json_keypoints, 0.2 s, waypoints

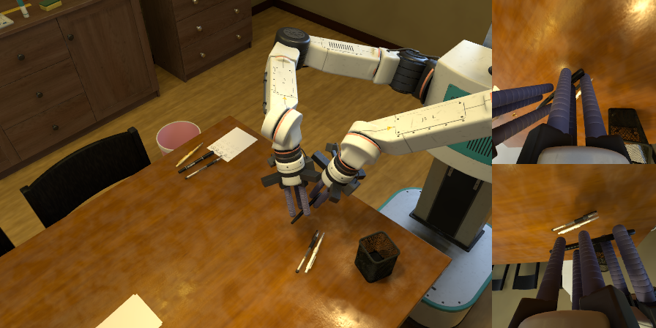R 632 -183 120, 8 35 -93, -79 -55 -27, 26. L 566 -179 109, 17 -32 -93, -86 40 -30, 19. Camera 1165 242 975, -46 -54 -71, -73 68 -5
{"right": {"points": [622.7, -224.8, 232.2, 650.5, -170.0, 126.6, 613.8, -195.4, 113.9]}, "left": {"points": [544.9, -140.2, 220.2, 548.7, -171.3, 102.8, 582.3, -186.9, 114.5]}}

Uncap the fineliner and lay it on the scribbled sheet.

{"right": {"points": [623.7, -224.2, 228.6, 647.8, -169.3, 122.1, 611.2, -195.4, 110.4]}, "left": {"points": [544.8, -139.0, 220.4, 553.0, -172.4, 104.5, 578.5, -184.0, 113.3]}}
